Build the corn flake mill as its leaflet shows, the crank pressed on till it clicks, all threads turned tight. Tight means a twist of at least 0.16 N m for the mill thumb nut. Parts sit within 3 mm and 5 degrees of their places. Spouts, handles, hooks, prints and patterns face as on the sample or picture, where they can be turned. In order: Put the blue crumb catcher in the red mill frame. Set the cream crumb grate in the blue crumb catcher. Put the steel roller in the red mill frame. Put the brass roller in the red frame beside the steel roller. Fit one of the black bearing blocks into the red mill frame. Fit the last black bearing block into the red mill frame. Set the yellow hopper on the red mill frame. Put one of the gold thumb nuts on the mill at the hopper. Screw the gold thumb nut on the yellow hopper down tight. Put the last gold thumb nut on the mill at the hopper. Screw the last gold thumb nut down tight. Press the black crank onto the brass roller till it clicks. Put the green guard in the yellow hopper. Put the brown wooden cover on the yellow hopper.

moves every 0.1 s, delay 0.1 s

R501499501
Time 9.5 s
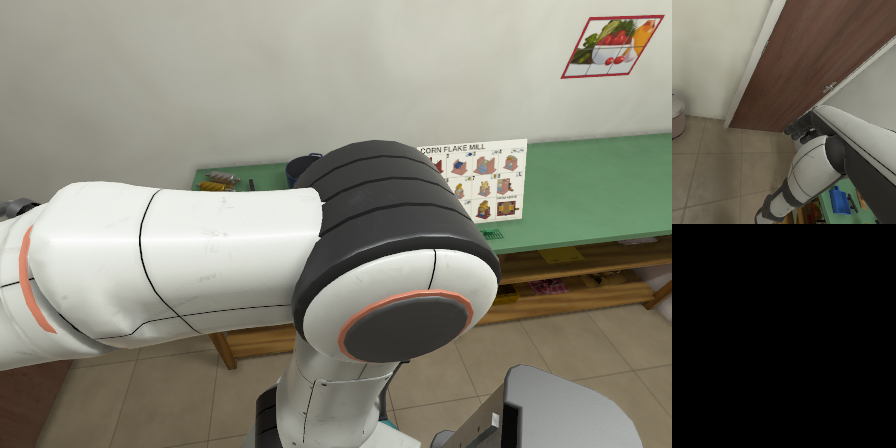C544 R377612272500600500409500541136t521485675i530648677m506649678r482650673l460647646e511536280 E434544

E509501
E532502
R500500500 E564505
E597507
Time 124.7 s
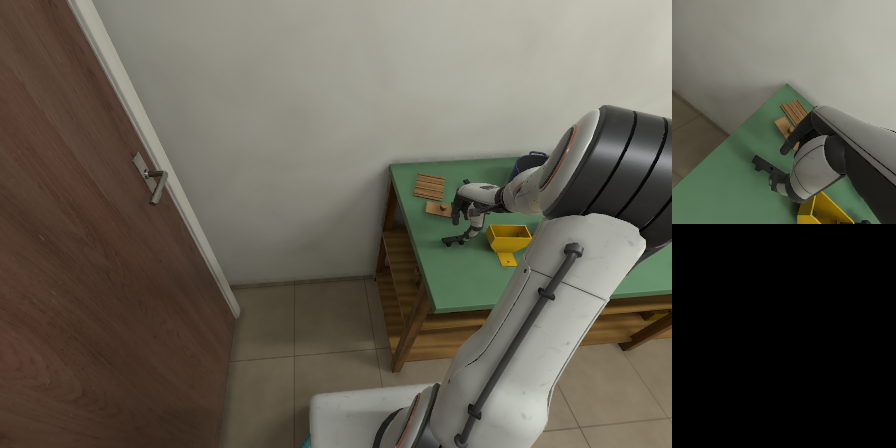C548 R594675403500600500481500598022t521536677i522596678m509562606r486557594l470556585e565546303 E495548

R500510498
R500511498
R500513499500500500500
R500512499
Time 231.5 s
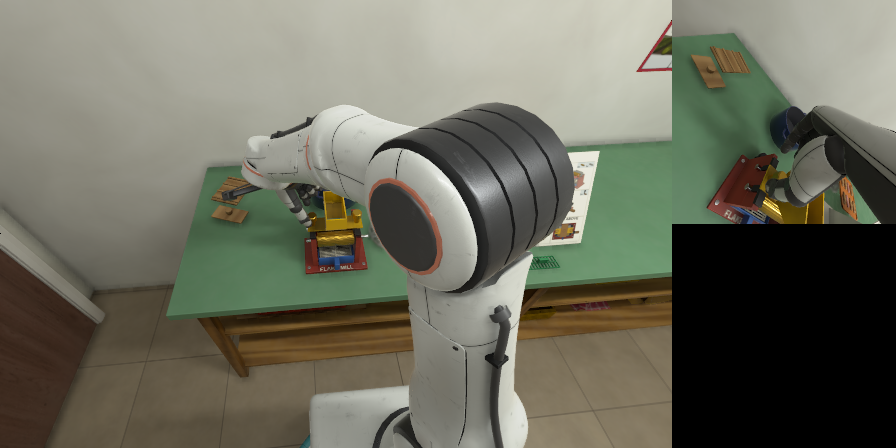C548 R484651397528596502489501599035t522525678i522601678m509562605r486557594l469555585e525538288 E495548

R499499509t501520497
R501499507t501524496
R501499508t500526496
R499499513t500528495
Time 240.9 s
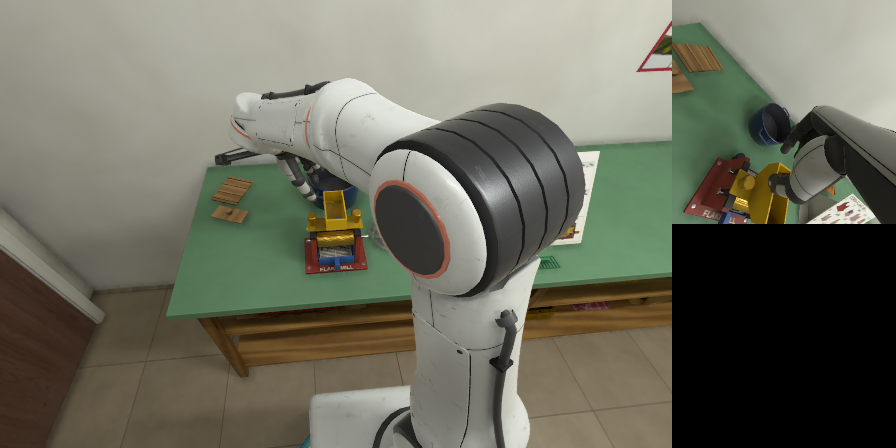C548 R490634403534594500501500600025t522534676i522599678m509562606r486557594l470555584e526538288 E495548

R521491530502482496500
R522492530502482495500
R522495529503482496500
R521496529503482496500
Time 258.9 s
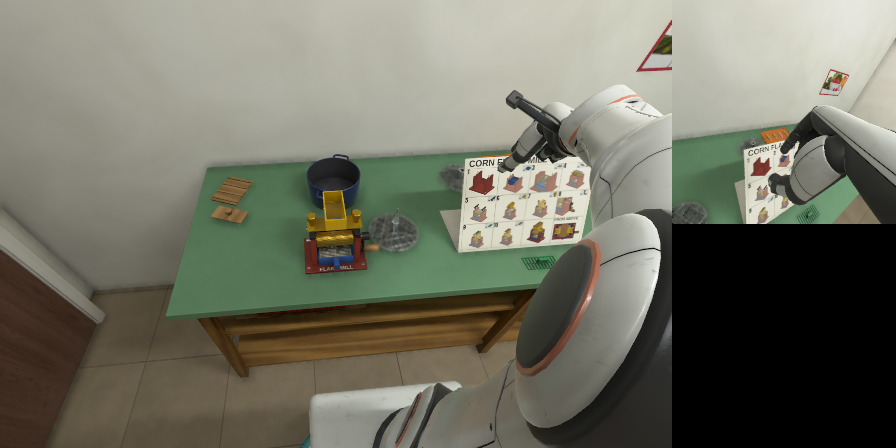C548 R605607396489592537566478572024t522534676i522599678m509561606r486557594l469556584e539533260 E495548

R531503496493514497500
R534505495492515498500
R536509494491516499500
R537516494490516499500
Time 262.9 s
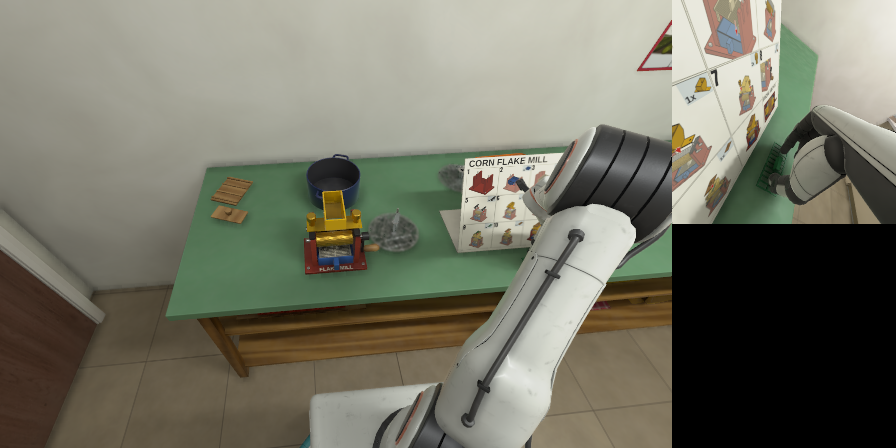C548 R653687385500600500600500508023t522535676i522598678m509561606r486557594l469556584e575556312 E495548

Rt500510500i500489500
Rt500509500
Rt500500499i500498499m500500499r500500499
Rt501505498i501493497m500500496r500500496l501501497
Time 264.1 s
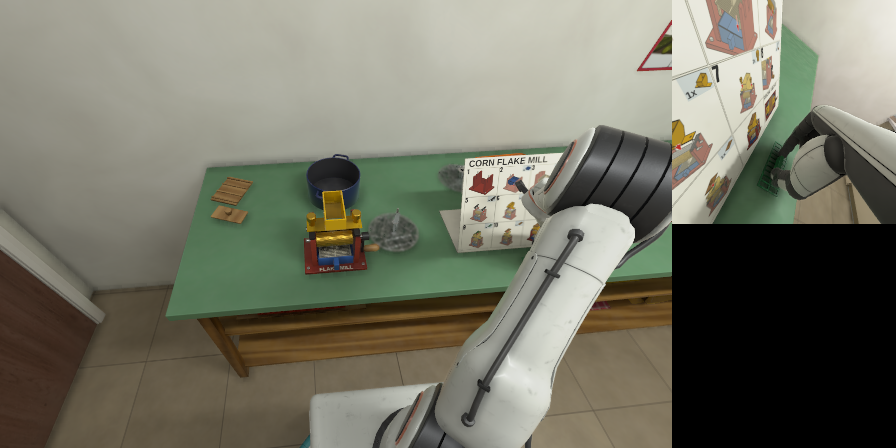C548 R653687385500600500600500508009t522544676i522588678m509562595r486558584l470558576e575556312 E495548

Rm500501496r500501497l500501497
R499497499
R499493499m500502498r499502498
R499486499
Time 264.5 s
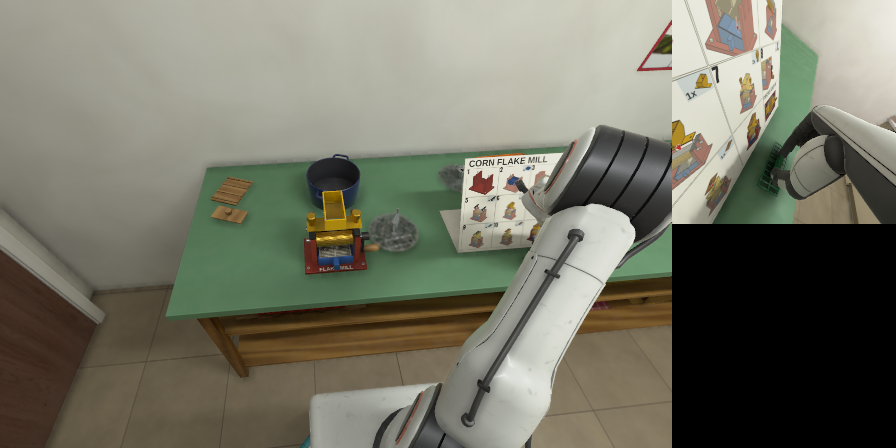C548 R653686385500600500600500508010t522544676i522588678m509563590r486559580l469559573e575556312 E495548

R498479500
R493470500500498500500
R488463500500497500500
R482458500500495500500
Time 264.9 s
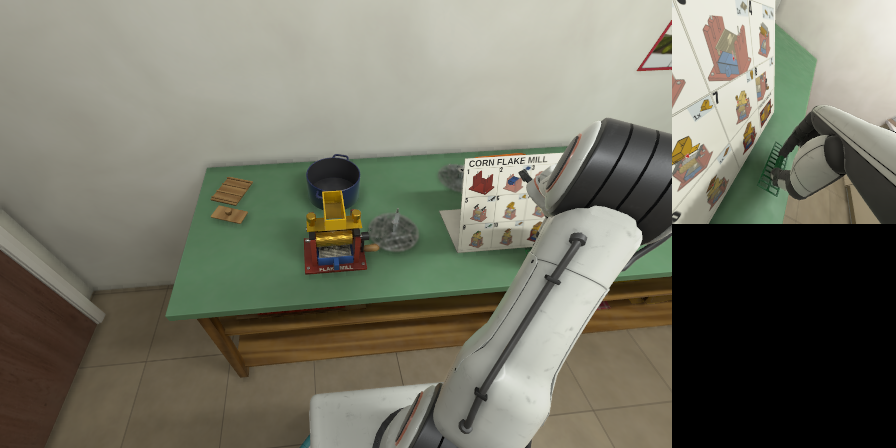C548 R651674385501600500599499510010t522544676i522588678m509564589r486560580l469559573e570550307 E495548

R477454500500493500500
R474452501500493500500
R472453501499492501500
R468455501499491501500
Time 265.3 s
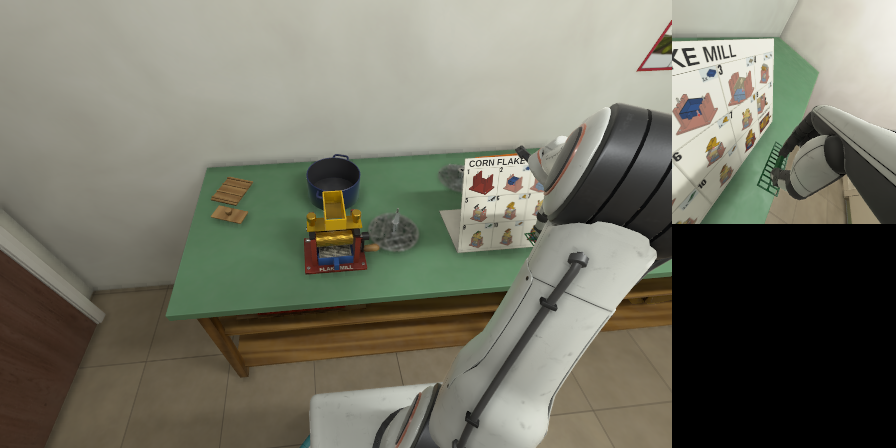C548 R642657386501600501598498519010t522544676i522588678m509564589r486560580l469559573e563543298 E495548

R465457501500490501500
R462461502500489501500
R459465502499488502500
R455470502499486502500
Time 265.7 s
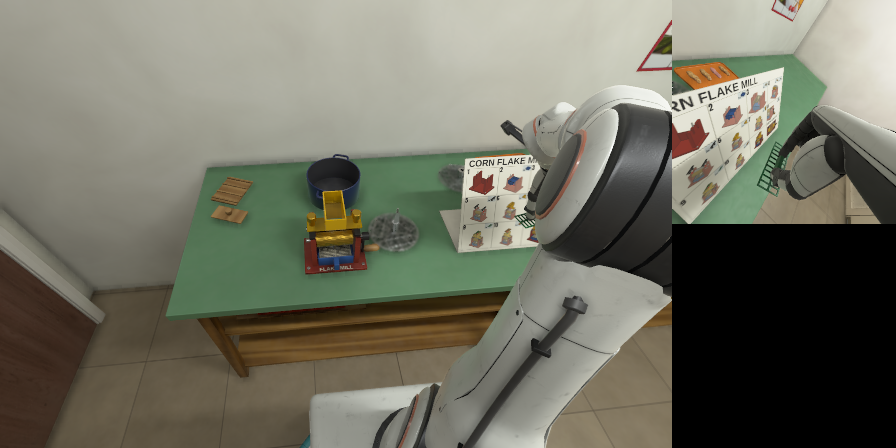C548 R626639387501600501594498534010t522544676i522588678m509564589r486560580l469559573e553537286 E495548

R452476502499485501500
R449483503500485501500
R447490503500485502500
R446496502500484502500
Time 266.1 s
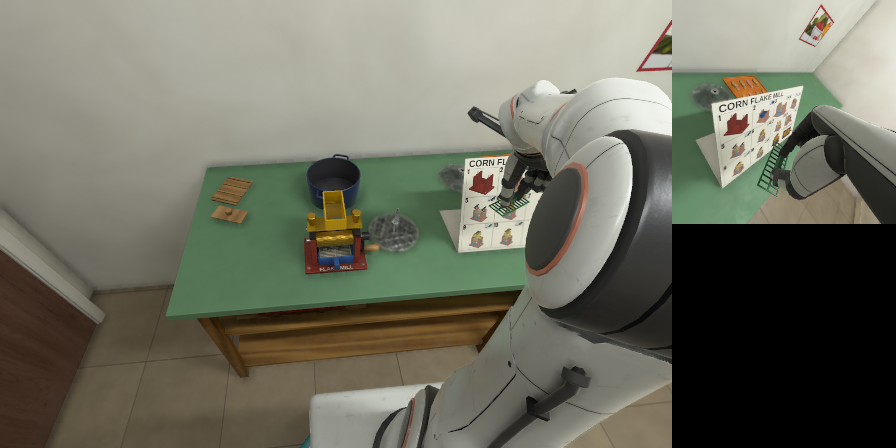C548 R606630388501600501584499554010t522544676i522588678m509564589r486560580l469559573e545534275 E495548

R445498502500483502500
R445500503500483502500
R445500503499484502500
R445501503499484502500
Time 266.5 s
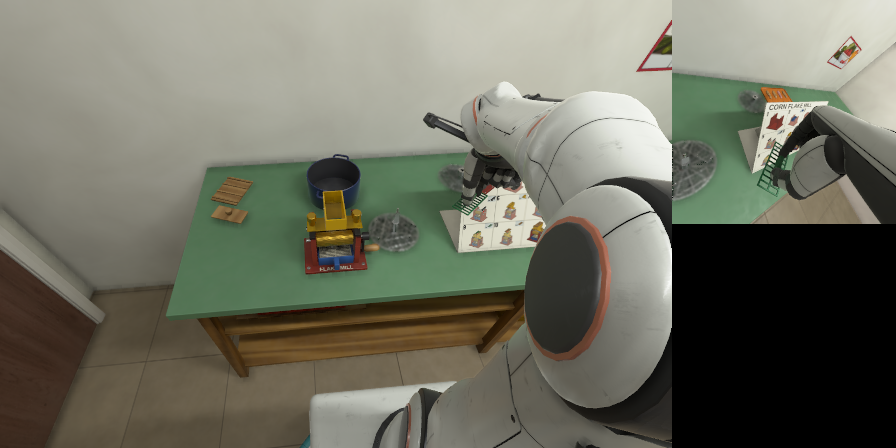C548 R582629389501600500569499572010t522544676i522588678m509564589r486560580l469559573e541533266 E495548

R445500503500483502500
R444501503500483502500
R445501503500484502500
R444502503500483502500
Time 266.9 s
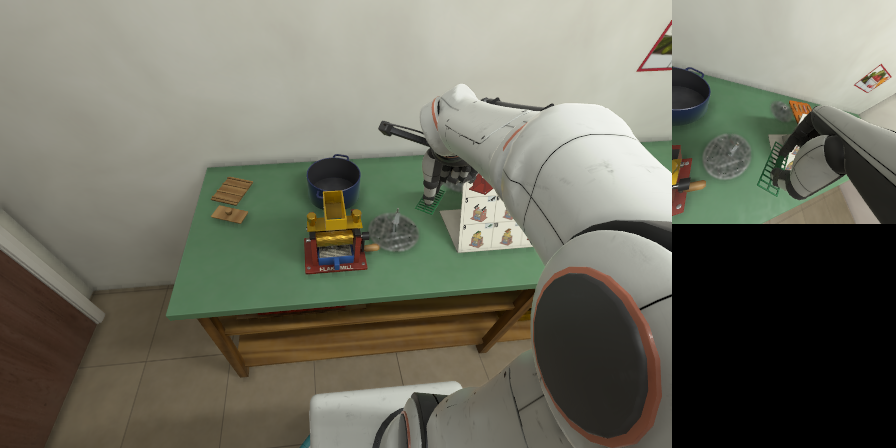C548 R558629390500600500549500587010t522544676i522588678m509564589r486560580l469559573e541533261 E495548

R445503503500483502500
R445504503500484502500
R445505503500484502500t500510498i502489497r500501499
R445504503500483502500
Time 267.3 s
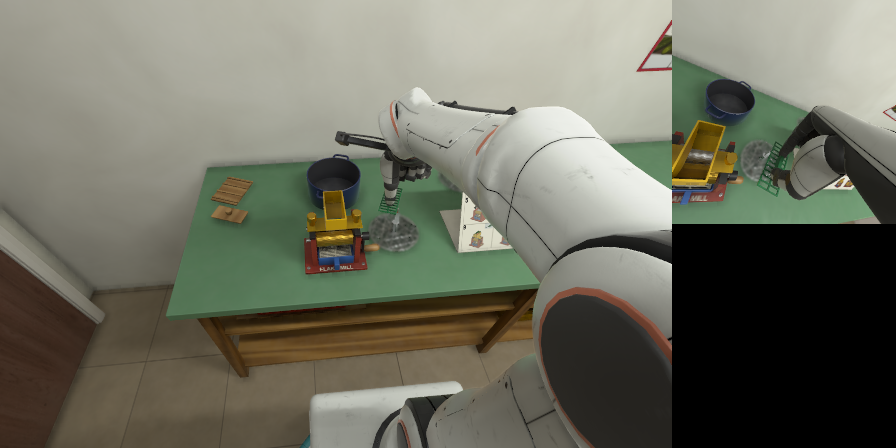C548 R534630391500600500527500596010t522544676i522588678m509564589r486560580l469559573e541533260 E495548

R446502503500483502500
R449500503500485502500
R452500502500486502500
R464504501499489502500
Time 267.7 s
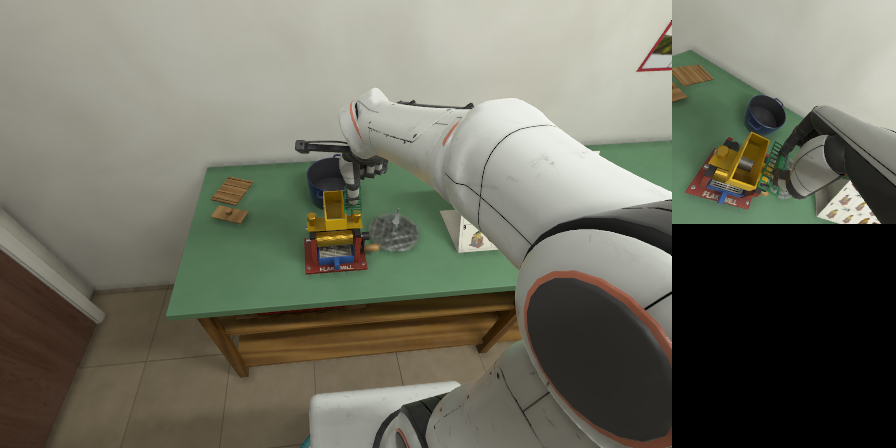C548 R512631392500600499504501600010t521544676i522588678m509564589r486561579l469559572e541533264 E495548

R475506501500492502500
R487507501
R496506500
R500504500
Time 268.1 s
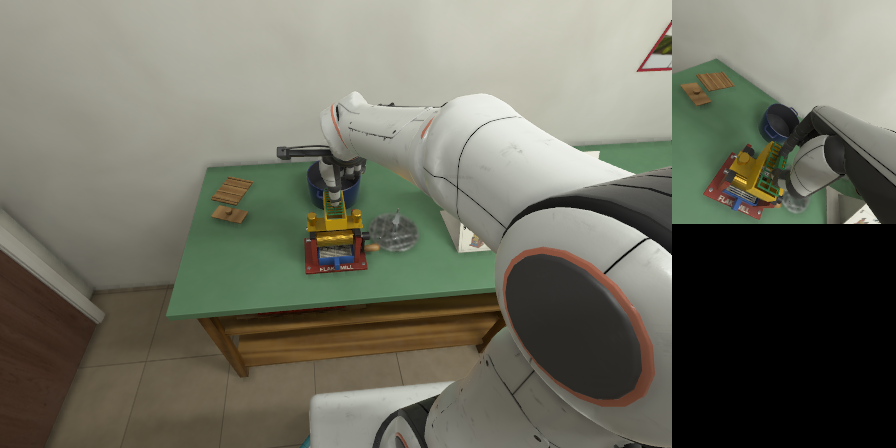C548 R502634393499600499494501600010t521544676i522588678m509564589r486561579l469559572e540533268 E495548

hold
hold
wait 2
R501500499
R502500499
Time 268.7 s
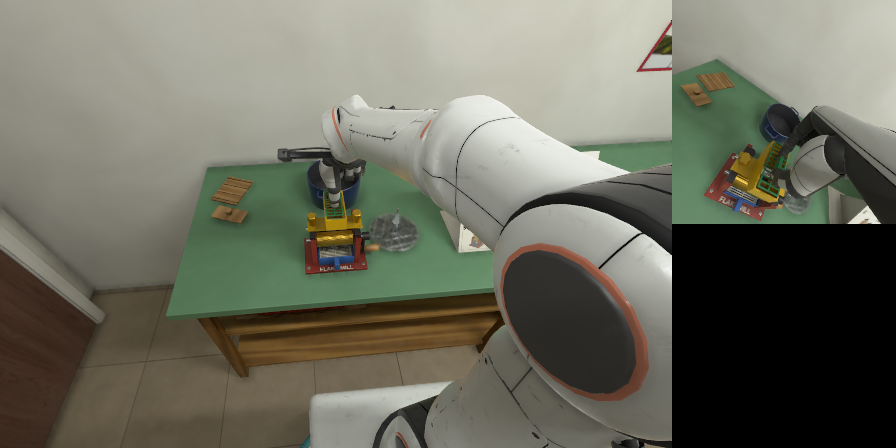C548 R502634393499600499494501600010t521544676i522588678m509564589r486561579l469559572e540533268 E495548

hold
hold
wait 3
R501500500501499499500
R502501499
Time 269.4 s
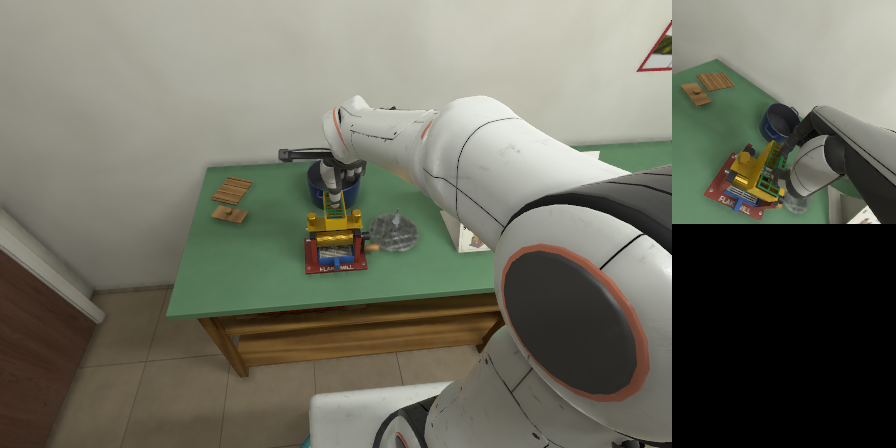C548 R502634393499600499494501600010t521544676i522588678m509564589r486561579l469559572e540533268 E495548

R502502499
R501502499
R501504499t502510497
R501505499
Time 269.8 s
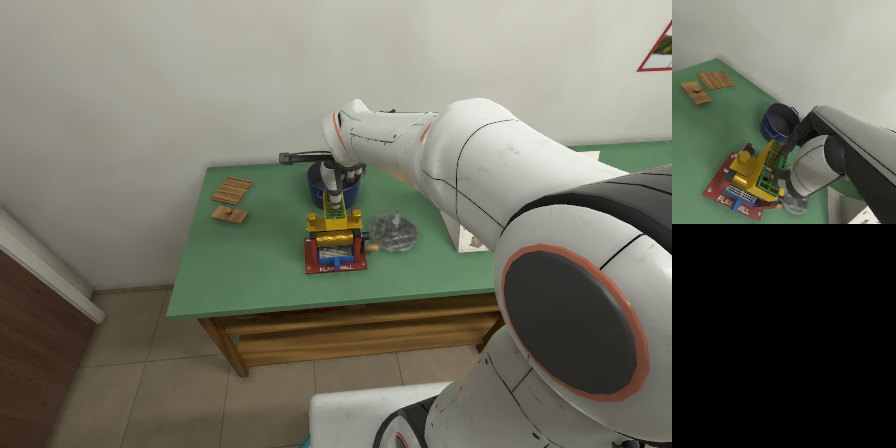C548 R503636393500600500493500600010t521544676i522588678m509564589r486561579l469559572e540533268 E495548

R501505500
R500505500
R501505499
R501504499501500499500
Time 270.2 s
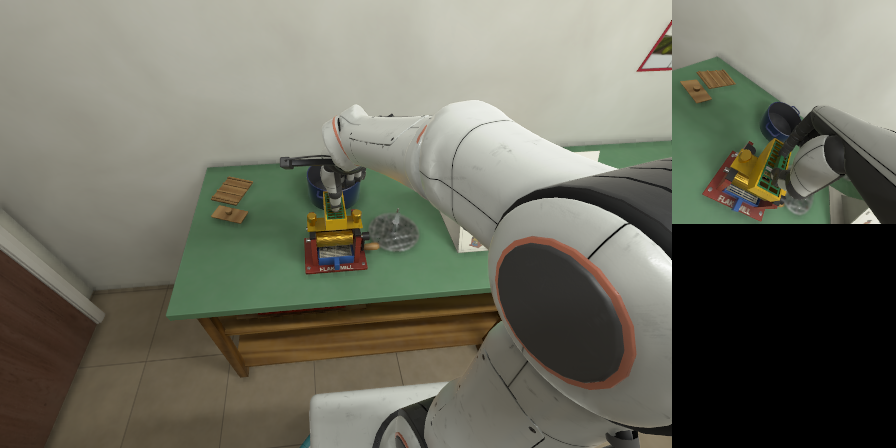C548 R503638393500600500493500600010t522544676i522588678m509564589r486561579l469559572e539533269 E495548

R501504499
R500504499
R501505499
R501504499
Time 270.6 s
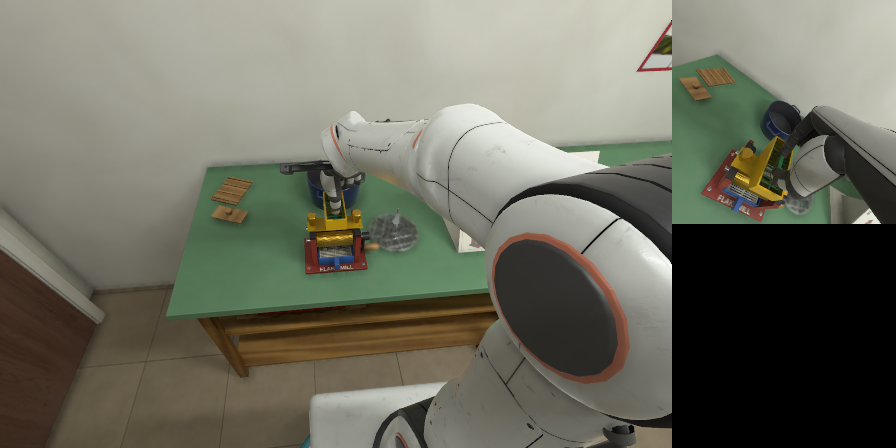C548 R503640393501600501493499600010t522544676i522588678m509564589r486561579l469559572e539533270 E495548

R501504499
R500505499
R500505499
R501505500
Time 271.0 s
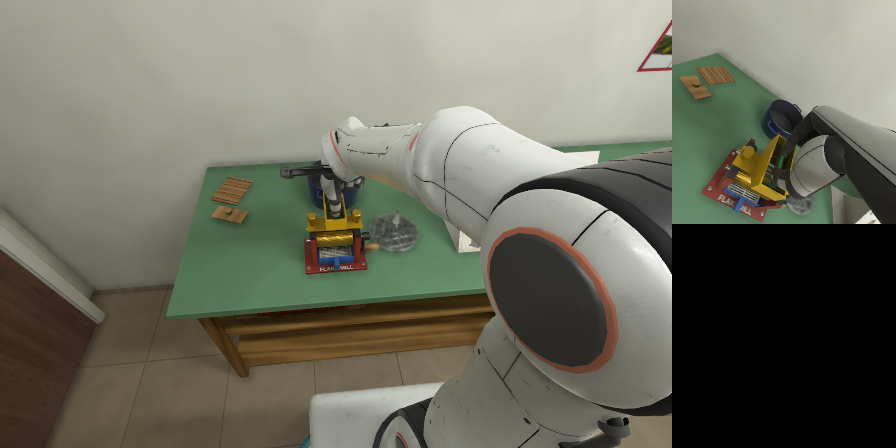C548 R503643393501600501493499600010t522544676i522588678m509564589r486561579l469559572e539533271 E495548

R501504500
R501503499
R501501499
hold
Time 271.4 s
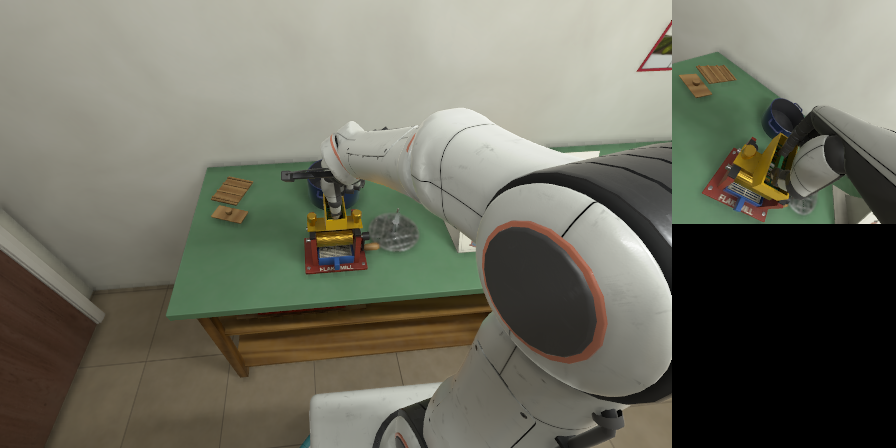C548 R503644393501600501493499600010t522544676i522588678m509564589r486561579l469559572e538533272 E495548

hold
R500498499t500505499i500495498
R500497499t499500500i500499500
R501496499t500499500i500501500
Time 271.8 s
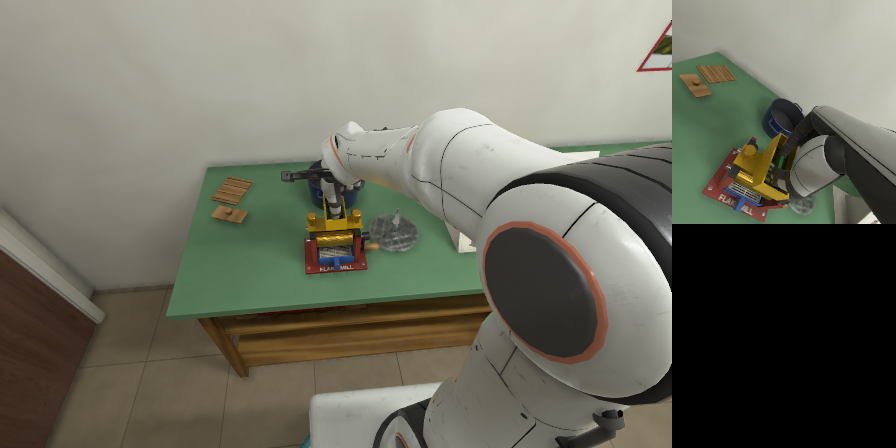C548 R503644393501600501493499600011t522544676i522589678m509564589r486561579l469559572e539533272 E495548

R501496500t500498500i500501500
Rt501498500i500502500
Rt501498500i500503500
Rt500494500i500507500m500498504r500498505l501498503
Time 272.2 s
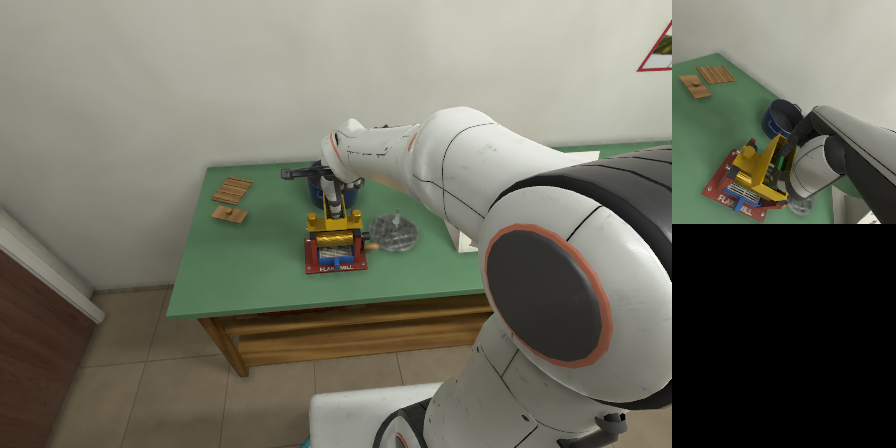C548 R503643393501600501493499600015t522541676i522592678m509564589r486561579l469559572e539533271 E495548

Rt499495500m500497506l501496505
Ri499504500m500497511r500496506l501497508
Ri499501500m499499510r500499507l500499504
Rm499501508r500499506l500500503
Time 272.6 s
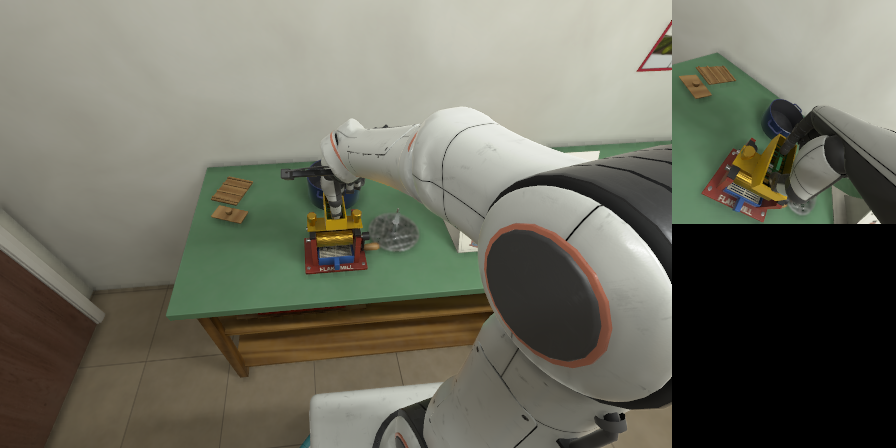C548 R503643393501600501493499600021t521536676i522598678m509560600r486557587l469556580e539533271 E495548

R501498499m500502505r500500506l501500502
R501496499m500501503r500500503l501499503
R500491499r500500503l501500502
R500486499l500500503
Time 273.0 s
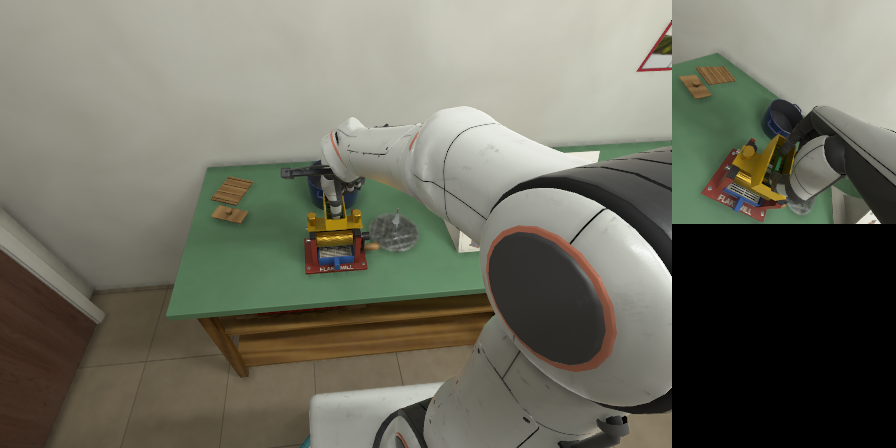C548 R503642393501600501493499600022t521536676i521598678m509561605r486557593l470555583e539533271 E495548

R499480500
R496478502t500498501i500501500
R487481506
R478487509499501500500t500498500
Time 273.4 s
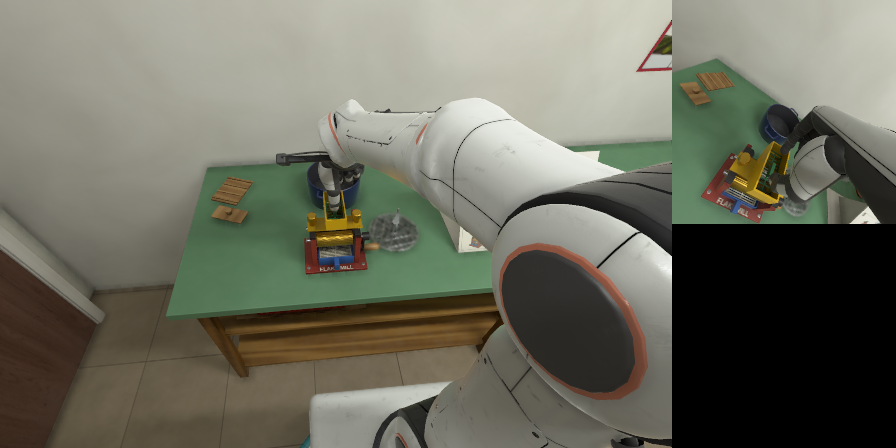C548 R500633394500600501493499600024t521534677i522599678m509562605r486557594l469555585e539533269 E495548

R467493514
R459496518500501501500
R455497520
R453496520501501500500
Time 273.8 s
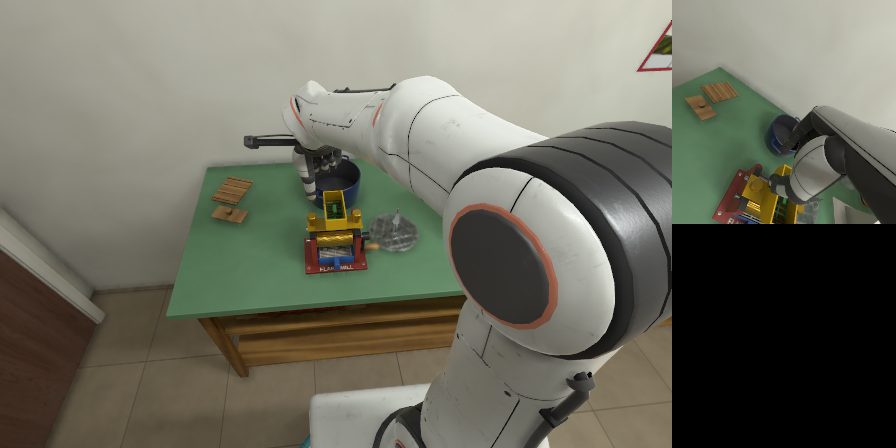C548 R486631400500600500495500600025t521534676i522599678m509562605r486557594l469555585e535534277 E495548

R452497520501501500500
R452498520
R453498520501501501500
R454498520
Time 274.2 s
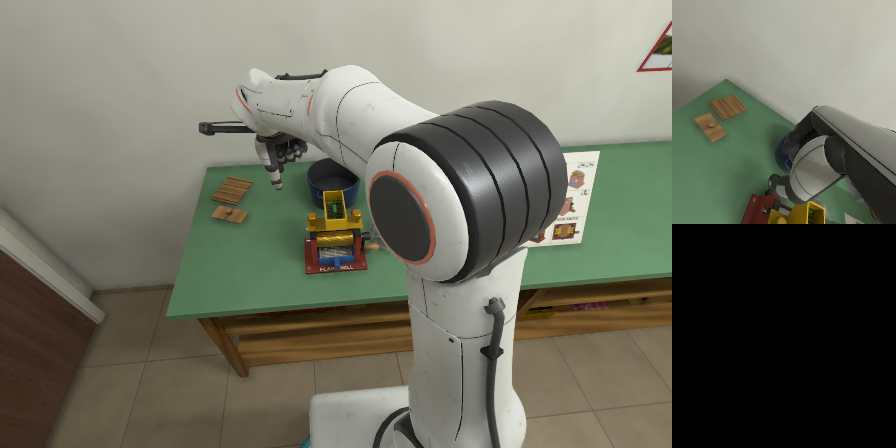C548 R464630409501600500497500600025t521534676i522599678m509562605r486557594l469555585e525539290 E495548

R454500520501501501500
R455503519
R456509518501501501500
R459517517
